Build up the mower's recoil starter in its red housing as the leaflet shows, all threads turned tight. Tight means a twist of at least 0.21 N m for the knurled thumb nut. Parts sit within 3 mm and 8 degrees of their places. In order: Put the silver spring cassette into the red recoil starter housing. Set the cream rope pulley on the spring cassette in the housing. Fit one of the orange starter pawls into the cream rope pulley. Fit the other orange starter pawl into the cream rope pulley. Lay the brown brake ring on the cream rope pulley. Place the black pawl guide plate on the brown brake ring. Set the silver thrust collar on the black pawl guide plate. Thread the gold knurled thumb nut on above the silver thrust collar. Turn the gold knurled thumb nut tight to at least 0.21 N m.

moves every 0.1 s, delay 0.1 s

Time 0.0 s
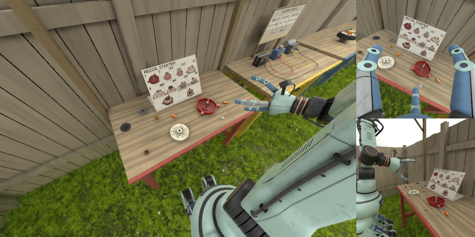C554 R574590342433536565574526562142t500418647i571541647m429541647e561509269

hold
B504499506
B512498521
B523497538
B531497551
B533496555
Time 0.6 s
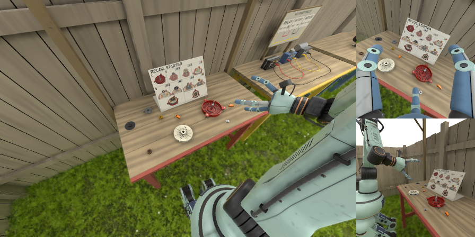C554 R574590342433535565574526562142t500418647i571541647m429541647e561509268

B529497548
B520498534
B509499515
hold
hold
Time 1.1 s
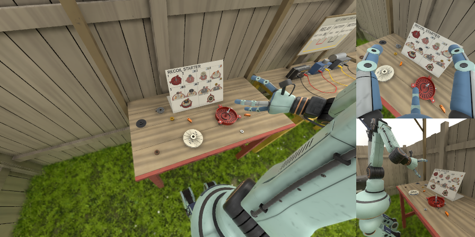C554 R574590341433536565574526562142t500418647i571541647m429541647e561509269

hold
hold
hold
hold
hold
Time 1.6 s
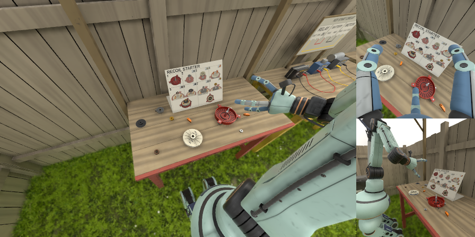C554 R574590342433536565574526562142t500418647i571541647m429541647e561509269

R482511504494495500500t500512500i490494500m510494500
R464523507487489499500
R452531507483485498500t500510499i491495499m509495499
R449534505481485496500t500507499i491495499m509495499
R448536502481484493500t500506500i490495500m510495500
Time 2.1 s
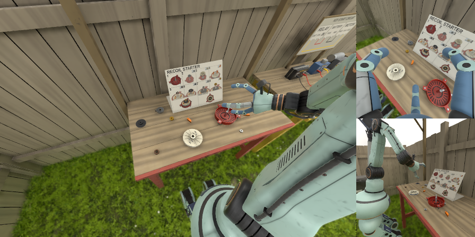C554 R558600343424548545564537567121t500431647i559534647m441534647e560510273

R448536499481484490500t500505500i490494500m510494500
R448538499482485485500t500506500i489494500m511494500
R449540500484485481500t500507500i490494500m510494500
R451540504488487478500t500508500i490494500m510494500
R452540511493488474500t500509500i496497500m504497500
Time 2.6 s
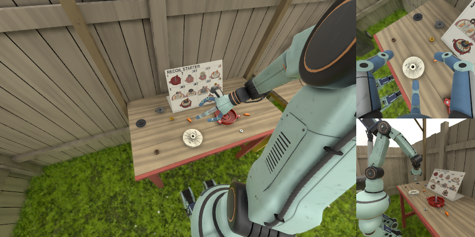C554 R531622342434575503555545570090t500441647i544525647m456525647e554513281

R453536522500491473500t500509500i496497500m504497500
R453530531508495475500t500509500i497498500m503498500
R454522537513498481500t500499500i499500500m501500500
R454517541516500487500t500506499i490494498m510494498
R454515541517501492500t500505500i499499500m501499500
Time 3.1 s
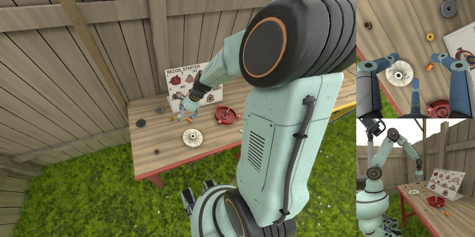C554 R508639358473596505560513579076t500451647i538522647m462522647e540519292

R453514539517502496500t500508500i492496499m508496499
R452515537517502499500t500502501i503502501m497502501
R452517535516502502500
R455522529513502504500t500499500
R460525522510501504500
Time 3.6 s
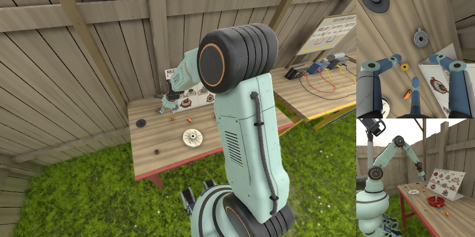C554 R482648379477591534562487577067t500457647i536521647m464521647e526529302

R469524515507501504500
R479520510505501503500
R491513505503500502500
R499505501
hold
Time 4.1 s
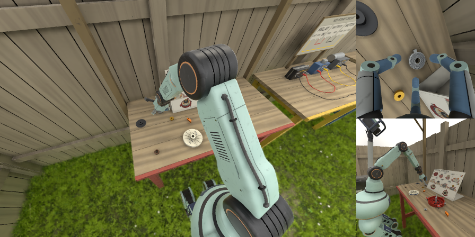C554 R469658385473587542563483576069t500457647i537521647m463521647e516539308

hold
hold
hold
R502500500
hold
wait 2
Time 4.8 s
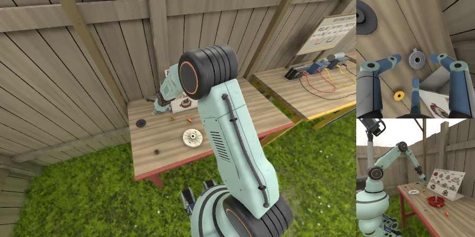C554 R469658385473586542563482576069t500457647i537521647m463521647e517539309

R499504506492500495500
R498509511484501490500
R497512514481501488500
R497512513480500488500
R498515512480500488500
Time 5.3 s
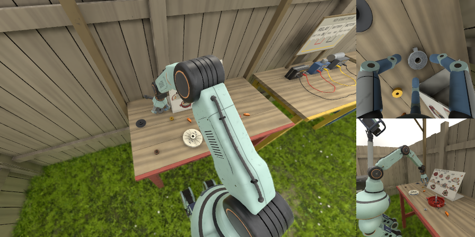C554 R469662389487597522562491578069t500457647i537521647m463521647e514548314

R499518511482500489500
R499517507489500493500
R499514503496500497500
R500507500
hold
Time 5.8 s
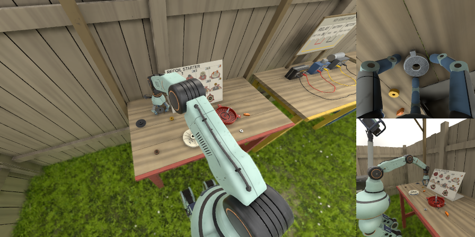C554 R469670393500600500561500579069t500457647i537521647m463521647e508571324

hold
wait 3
R499500500
hold
hold
hold
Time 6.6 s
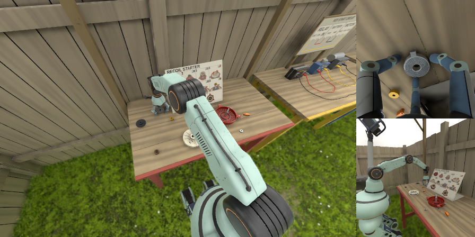C554 R469670392500600500561500579069t500457647i537521647m463521647e508572324

R500487500
R500475500
R500473500
R500479500
R500487500
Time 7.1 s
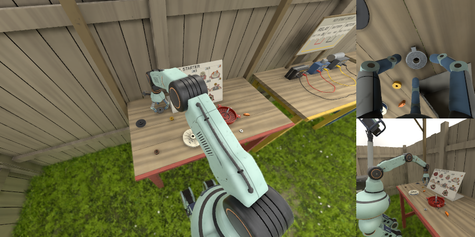C554 R469661393500600500561500579069t500457647i537521647m463521647e508567322

hold
hold
hold
R500513501
R500525501
R499526501
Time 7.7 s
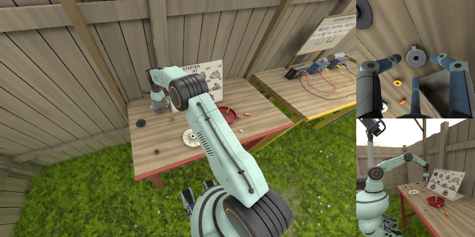C554 R469661393500600500561500579069t500457647i537521647m463521647e508567322

R499520501
R500511500
hold
hold
R500501501
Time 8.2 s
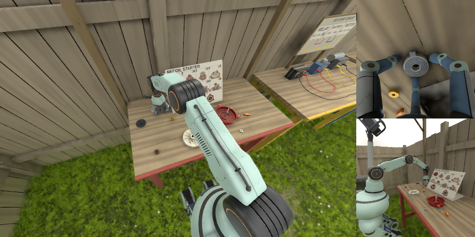C554 R469670393500600500561500579069t500457647i537521647m463521647e508572324

hold
hold
hold
Rt500505500i495497500m505498500
hold
Rt500505500m505497500
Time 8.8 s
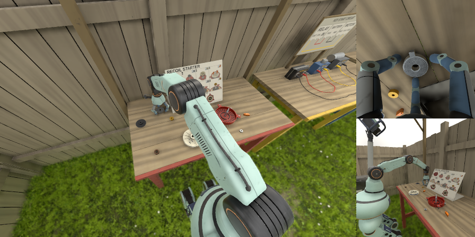C554 R469670393500600500561500579067t500458647i536521647m464521647e508572324

Rt500505500i495497500m505497500
Rt500505500i495497500m505497500
Rt500505500i495497500m505497500
Rt500505500i495497500m505497500
Rt500502499i497499499m503498499
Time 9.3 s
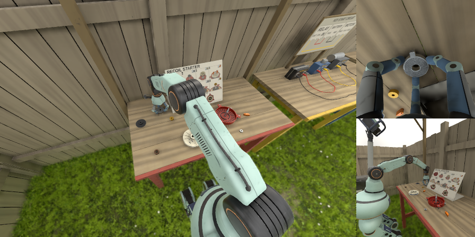C554 R469670393500600500561500579050t500466647i529516647m471517647e508572324

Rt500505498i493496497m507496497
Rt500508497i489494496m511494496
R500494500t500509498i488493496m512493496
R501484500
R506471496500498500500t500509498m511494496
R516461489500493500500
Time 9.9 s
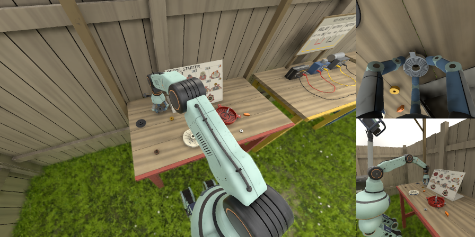C554 R469665393500600500561500579048t500467647i528516646m472516646e508570323

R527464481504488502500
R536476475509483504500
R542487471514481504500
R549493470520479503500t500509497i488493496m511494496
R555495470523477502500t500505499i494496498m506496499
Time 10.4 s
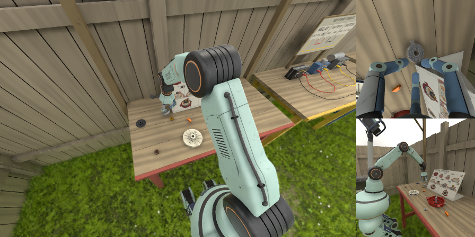C554 R486652381492598516537488592029t500475645i518510643m481511643e520541311

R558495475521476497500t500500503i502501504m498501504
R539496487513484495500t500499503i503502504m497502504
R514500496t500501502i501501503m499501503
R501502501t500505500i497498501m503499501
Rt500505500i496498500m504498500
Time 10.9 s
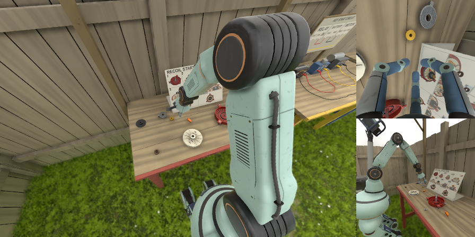C554 R505650373487592537510464593026t500478647i518510647m482511647e532525299

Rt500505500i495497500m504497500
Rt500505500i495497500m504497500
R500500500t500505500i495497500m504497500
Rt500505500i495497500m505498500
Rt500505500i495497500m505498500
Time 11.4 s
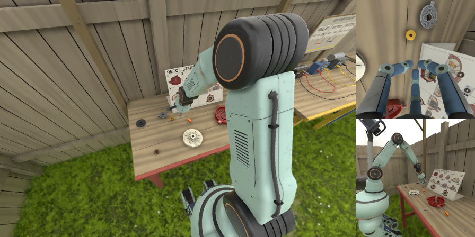C554 R505650374487592537510464593011t500486647i511506647m488507647e532525299

Rt500505500i495497500m505498500
Rt500505500i495497500m505497500
R492502500500503503500t500505500m505497500
R480505501501507506500t500502499i496498498m503498498
R468508502500511509500t500505498i492496496m506496497
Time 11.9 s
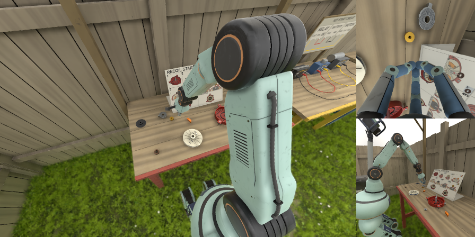C554 R503650374486592538515464592000t500492648i507504648m493504648e531525299

R460510502499515512500t500505497m506496496
R459511501498515512500i493496496
R463509501497513511500t500505498
R470507500497511509500
R477505500498508506500
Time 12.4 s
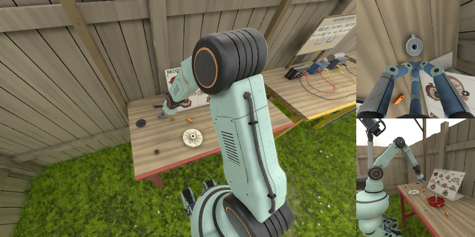C554 R483655375478589539544473586000t500492647i506503648m493504647e523531303

R487503500499504503500
R495501499
R499500499
hold
Rt500504498
R498505503497500499500t500498499i499500498m500500498
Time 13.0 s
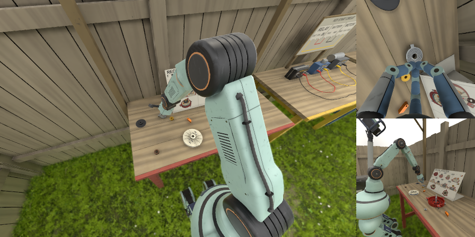C554 R478656375476589539549476584000t500492647i506503648m493504647e520533304

R495512508494501497500t500484501i515509501m485508501
R493514511489501494500t500468500i528517500m477513500
R493513510483500490500t500474500i528517500m472516500
R493514509479500487500t500480498i520512498
R494517509477500486500t500491499i510505499
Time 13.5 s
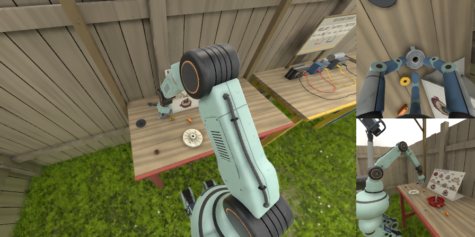C554 R476662378485596524548486587049t500465648i528517648m473515647e516541310

R496518506483500490500t500496500m496503500
R499516503492501495500t500499500
R500510500
R500504499500500500500
hold
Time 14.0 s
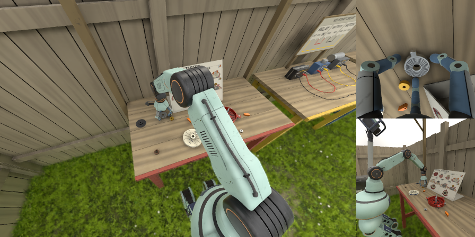C554 R475670380500600500548500588070t500457647i537521647m463521647e510558319

hold
Rt500505500i495497500m505497500
hold
Rt500505500i495497500
Rt500505500i495497500m505497500
Rt500505500i495497500m505497500
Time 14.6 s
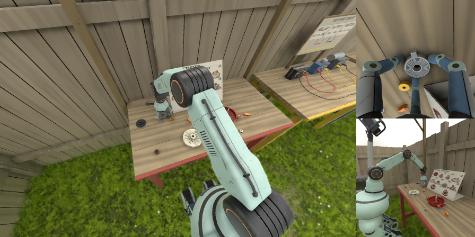C554 R475670380500600500548500588060t500462647i533519647m467519647e510558319

Rt500505500i495497500m505497500
Rt500505500i495497500m505497500
Rt500505500i499500500m501500500
Rt500503499i495497498m505498498
Rt500505498i491495497m509495497
Rt500508497i486492495m513492495
hold
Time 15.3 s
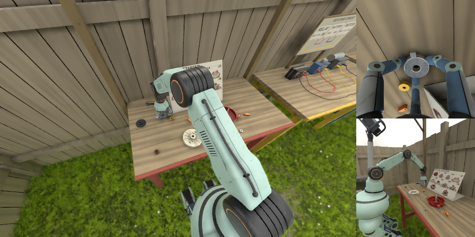C554 R475670380500600500548500588049t500468647i528516647m471516647e510558319

R500496500m512494496
R501486500
R505475500500498500500
R517464500500493500500
R532461500503487501500
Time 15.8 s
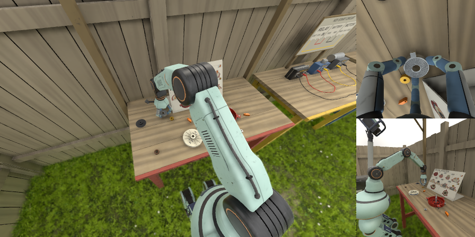C554 R477663380500600500545500589048t500468646i528516647m472516646e512554317

R548472499510480503500
R559484498518476503500
R563490498524475501500
R564492497526475498500
R563493497521476493500
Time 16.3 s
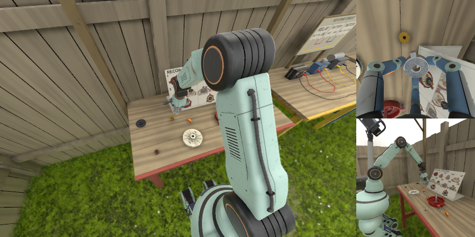C554 R504651380491596528508473596048t500468646i528516647m472516646e528532306

R563493498516477487500
R563493499509478484500
R562493500503478482500i488493495m513496496
R563493501499478481500
R563493501494478482500
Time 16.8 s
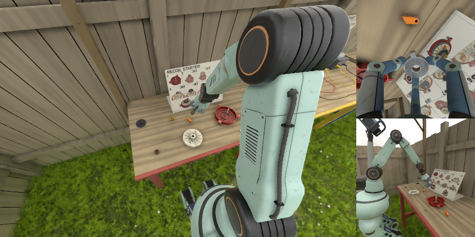C554 R538647379498590543459460582048t500468646i528516647m472516646e542523299

R563493502485477485500
R563493502478476489500
R563493503474475494500
R561493502476475497500
R555494501483477499500
